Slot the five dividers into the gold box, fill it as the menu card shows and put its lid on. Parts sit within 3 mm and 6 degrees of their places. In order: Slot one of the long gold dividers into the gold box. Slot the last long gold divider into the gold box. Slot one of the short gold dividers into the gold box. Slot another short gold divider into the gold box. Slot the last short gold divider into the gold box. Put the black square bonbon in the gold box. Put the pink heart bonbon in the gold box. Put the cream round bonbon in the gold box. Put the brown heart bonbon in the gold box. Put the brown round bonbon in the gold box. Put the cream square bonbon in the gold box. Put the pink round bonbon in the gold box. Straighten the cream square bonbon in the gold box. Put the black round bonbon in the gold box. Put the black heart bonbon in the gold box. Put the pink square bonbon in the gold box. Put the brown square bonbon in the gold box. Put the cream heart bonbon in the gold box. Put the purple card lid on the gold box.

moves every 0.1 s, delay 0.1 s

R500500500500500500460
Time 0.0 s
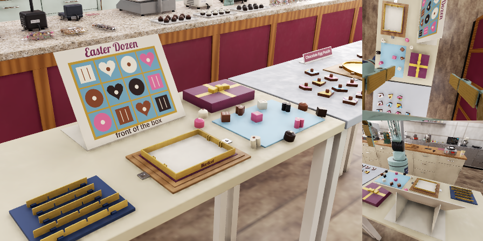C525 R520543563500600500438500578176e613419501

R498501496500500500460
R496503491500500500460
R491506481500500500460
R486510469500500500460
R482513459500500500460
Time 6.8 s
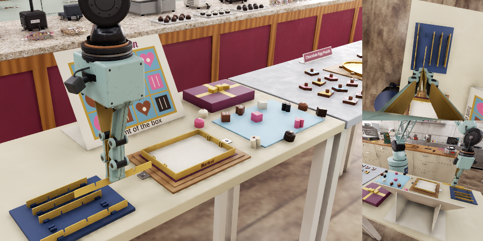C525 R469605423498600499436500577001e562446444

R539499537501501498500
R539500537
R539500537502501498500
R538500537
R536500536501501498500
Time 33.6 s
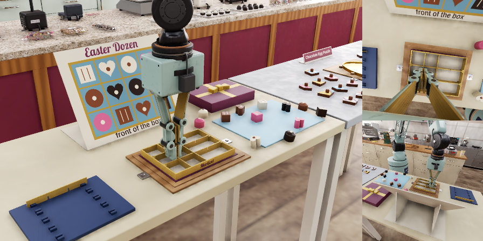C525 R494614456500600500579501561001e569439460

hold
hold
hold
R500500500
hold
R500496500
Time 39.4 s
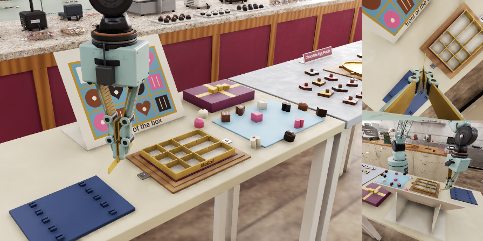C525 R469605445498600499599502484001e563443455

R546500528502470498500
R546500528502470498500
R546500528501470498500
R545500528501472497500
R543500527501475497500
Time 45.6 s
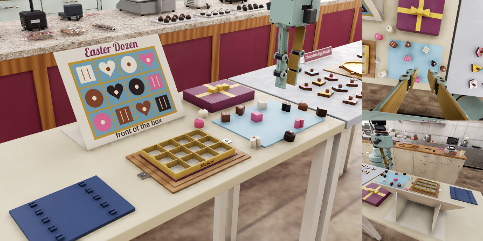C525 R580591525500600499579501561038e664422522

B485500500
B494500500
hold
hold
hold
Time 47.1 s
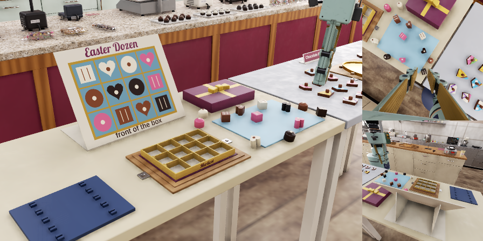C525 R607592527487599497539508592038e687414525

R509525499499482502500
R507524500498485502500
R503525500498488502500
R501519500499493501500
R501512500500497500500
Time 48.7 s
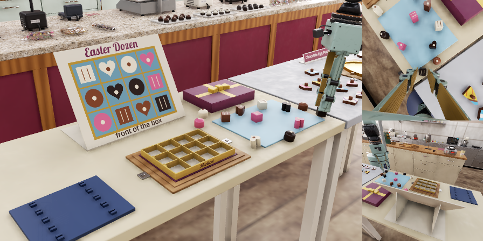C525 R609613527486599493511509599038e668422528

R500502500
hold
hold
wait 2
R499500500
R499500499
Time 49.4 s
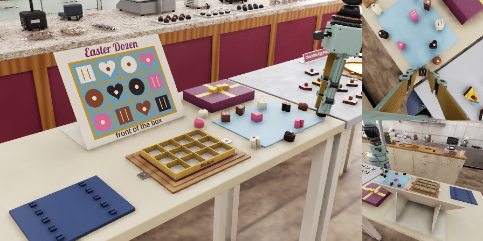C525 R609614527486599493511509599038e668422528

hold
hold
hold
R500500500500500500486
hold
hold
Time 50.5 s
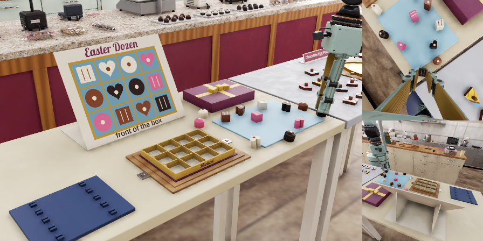C525 R609613526486599493511509599025e668422528

R495483496
R487476491500501499500
R476476483500504499500
R465485475501509498500
R458494469501511498500
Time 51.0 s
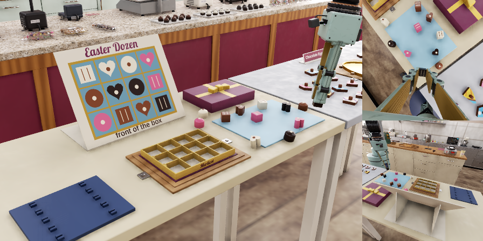C525 R599603520487599495518508598025e673419523

R456498468500512498500
R457499469500513498500
R457501468499513498500
R456501467499513499500
R456500469499513500500
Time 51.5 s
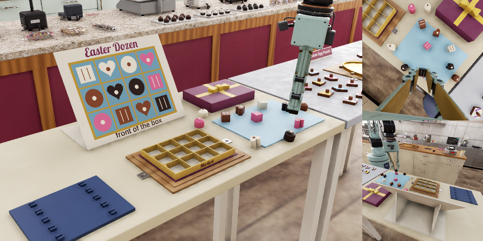C525 R576602503493600499541504591025e658428512

R457500468499513500500
R457501468499513499500
R456501468499513499500
R456501468499513500500
R457500469498513500500
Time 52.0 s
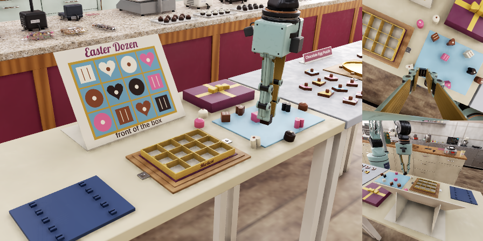C525 R552602486497600502563501578025e642440502

R457501469498513499500
R457501470498512500500
R459501470498511500500
R465501474499508501500
R470503479499504501500
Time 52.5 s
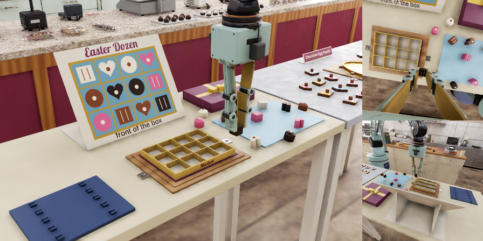C525 R530602470501600501578498562025e626455493

R479503485
R487504491
R495504495
R498502499499500502500
hold
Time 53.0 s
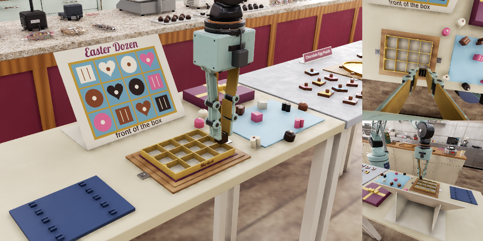C525 R523604465501600500579499562025e622461491

R500499500499500501500
hold
R500500500
R500503500
R500507500
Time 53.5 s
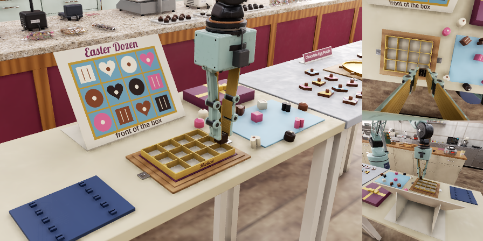C525 R523604465500600499579501562025e622460491

R500511500
R500514500
R500513500
R500510500
R500506500
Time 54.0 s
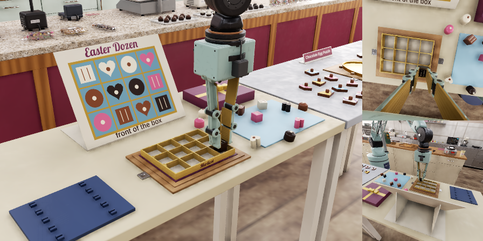C525 R523610465500600500579500562025e620463490

hold
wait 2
R500500500500500500504
hold
R500496500
R500489500
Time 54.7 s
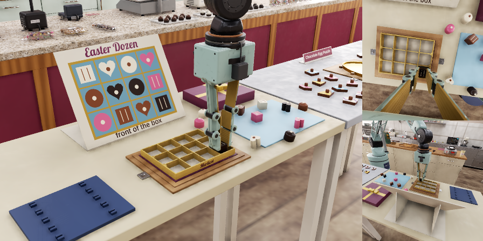C525 R523610465500600500579500562025e620463490

R509484506500497500514
R523486516500492500500
R535490524500484500500
R541495527500475500500
R543499529501470499500
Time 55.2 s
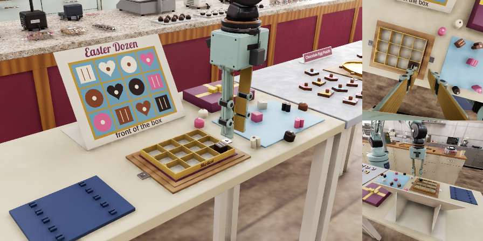C525 R537605474498600499562502578039e631450496

R543499530501468499500
R543500529501468498500
R543500529501469498500
R543500529501469498500
R543499529501468498500
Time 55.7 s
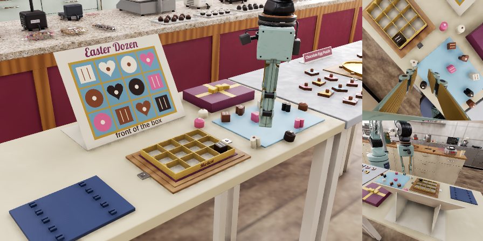C525 R560605489498600499507501600039e645437505

R542500529501469498500
R540501527502472498500
R535501524502479498500
R528501519501487498500
R519503514501494498500
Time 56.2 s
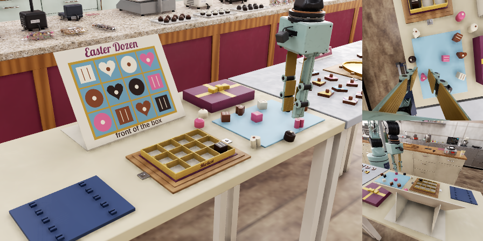C525 R580605503498600499463501593039e656429512

R511505508
R505506503
hold
R500500500
hold
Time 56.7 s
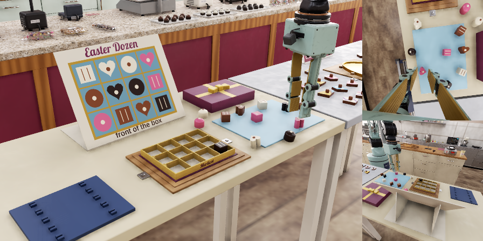C525 R584607505500600500461500592039e656429513

hold
R501503501
R502507502
R502511502
R501512501
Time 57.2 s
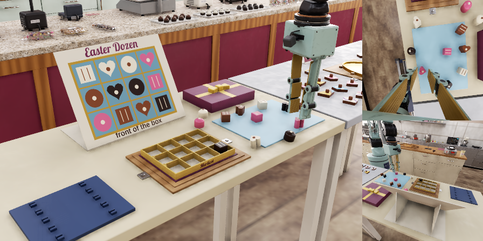C525 R584609506500600500461500592039e654430513

R500510501
R500507500
R500503500
hold
hold
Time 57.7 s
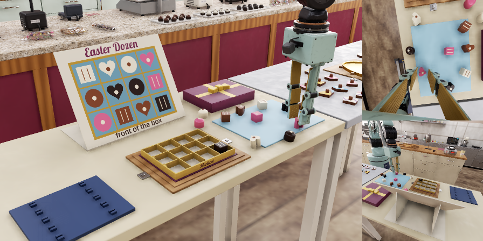C525 R584612506500600500461500592039e652431513

R500500500500500500487
hold
hold
hold
hold
hold
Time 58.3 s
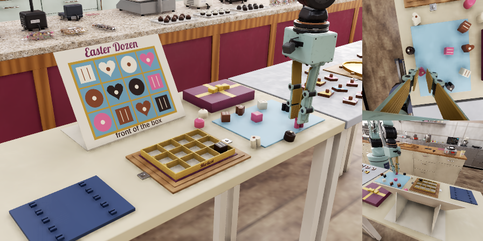C525 R584612506500600500461500592026e652431513

R500497500
R500492500
R495484498500504500500
R486477495500510500500
R477478493500518500500
R473486492500527500500
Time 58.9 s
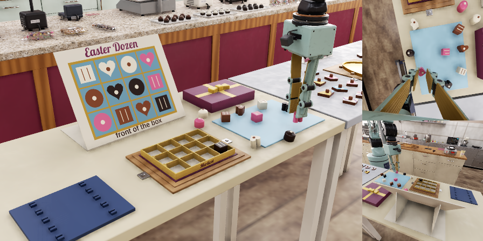C525 R580605505500600500471500596026e655429512

R471495491500533500500
R471498491500535500500
R471499492499535500500
R472500492499535501500
R472500491500535501500
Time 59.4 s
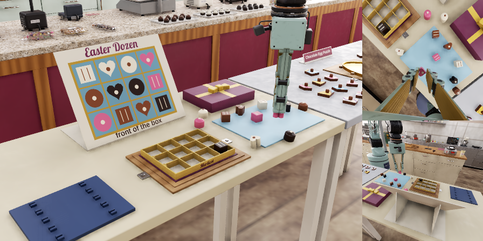C525 R565602500501600500533500594026e647435510

R473501491500535501500
R472501491500535501500
R473500491500535501500
R472500491500535502500
R473501492500535502500
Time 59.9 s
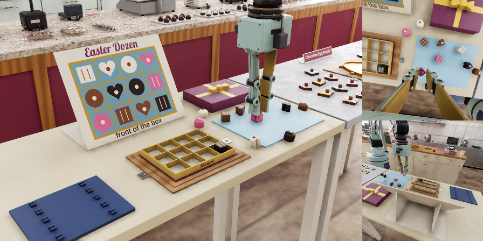C525 R549602495501600500585499553026e638442507

R472500492499535501500
R472500492499535501500
R472500492500534501500
R473500491500534501500
R472501491500535501500
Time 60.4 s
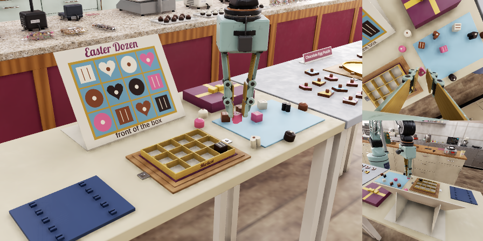C525 R534601491501600500599499489026e628451505

R472501491500535502500
R471501491500535502500
R470500491500535502500
R470501490500529501500
R472502490499519501500
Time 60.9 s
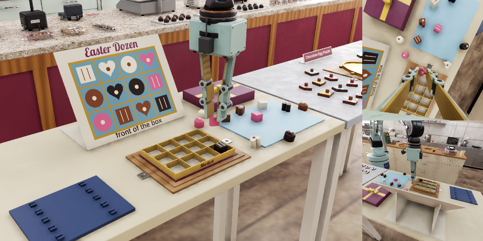C525 R518602486501600500572500430026e619462502

R477503493499510502500
R486504496500504502500
R493503498
R497502499
hold
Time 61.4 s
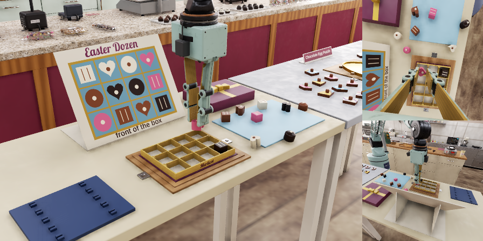C525 R509603483500600500561500421026e614468500

hold
hold
hold
R500505500
R500510500
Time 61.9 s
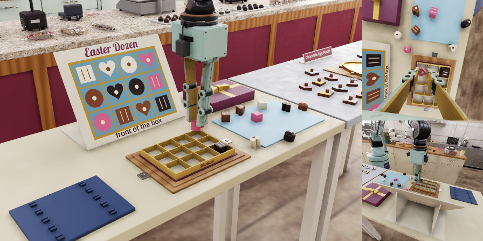C525 R510604483500600500561500421026e614467501

R499514500
R500515500
R500513500
R500509500
hold
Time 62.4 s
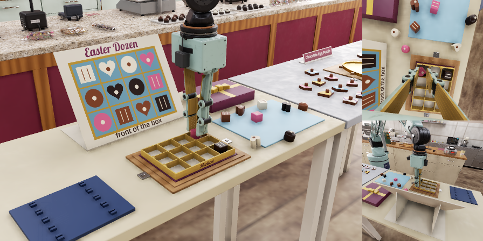C525 R509611483500600500561500421026e612470500

hold
hold
hold
R500500500500500500503
hold
R500499500
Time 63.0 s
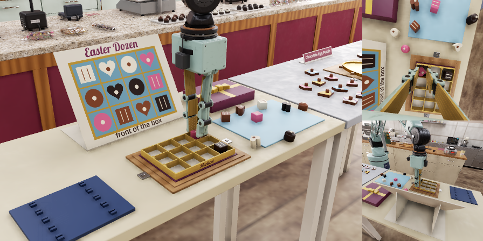C525 R509611483500600500561500421029e612470500

R500492501
R501485505500500500513
R503485522
R506490542
R508495554
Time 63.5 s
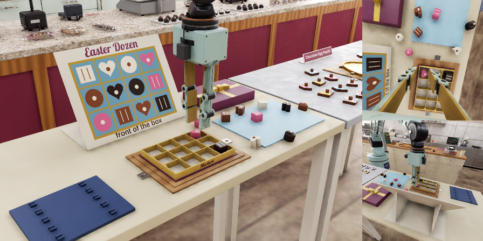C525 R511605493499600500561501421042e615465506

R509498555
R508500554500500499500
R507501552
R506503544
R505506533
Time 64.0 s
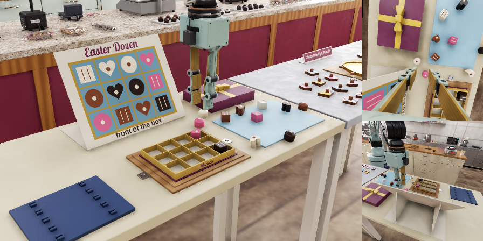C525 R515605521500600498561499421042e617461522

R503508519
R501509508
R501506502
hold
hold
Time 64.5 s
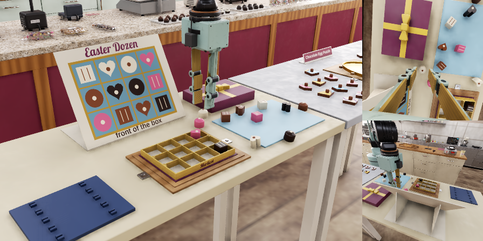C525 R516608526500600499561499421042e617462524

hold
R500507500
R500513501
R500515501
R500511500
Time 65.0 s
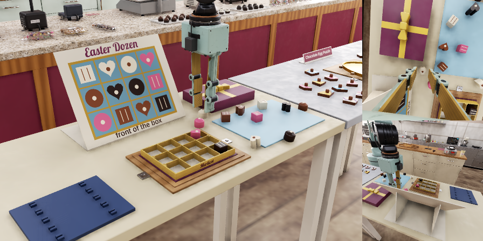C525 R516613526500600500561500421042e615464524

R500506500
R500502500
hold
hold
R500500500500500500486
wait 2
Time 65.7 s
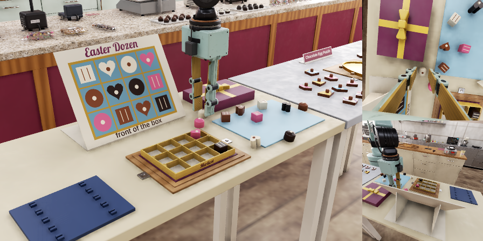C525 R516614526500600500561500421042e615465524

hold
hold
hold
R500499500
R500495500
R499489499
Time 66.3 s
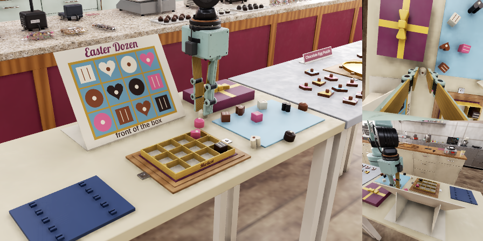C525 R516614526500600500561500421029e615464524

R498480493
R496474484
R491477471
R487486460
R485496453
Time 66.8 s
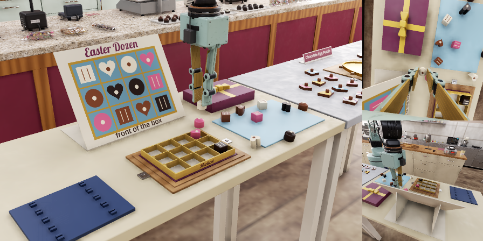C525 R513603517500600500561500421029e617462518

R485499452
R485501452
R486500452
R486501455
R487501459
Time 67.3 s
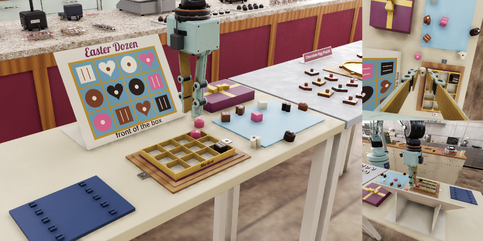C525 R505602491501600501561500421029e611471503

R489502466
R492502474
R495503484
R497504492
R499503497
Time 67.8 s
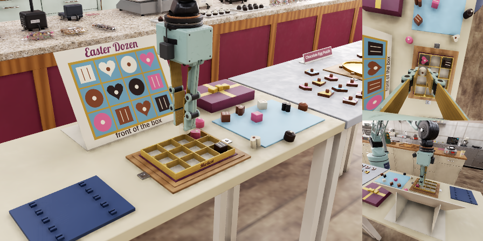C525 R500604477501600501561500421029e608477496

hold
hold
hold
R500504500
R500509500
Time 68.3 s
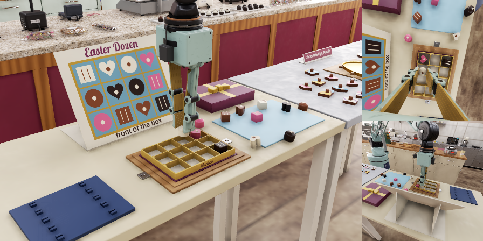C525 R500604476500600500561500421029e608477497

R500514500
R500514500
R500512500
R500509500
hold
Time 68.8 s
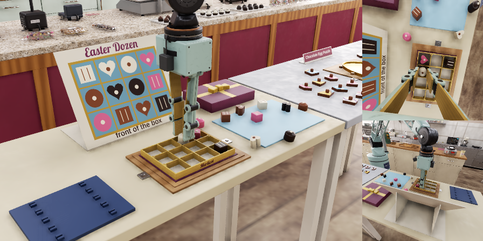C525 R500611476500600500561500421029e606479496

hold
hold
hold
R500500500500500500504
hold
R500499500
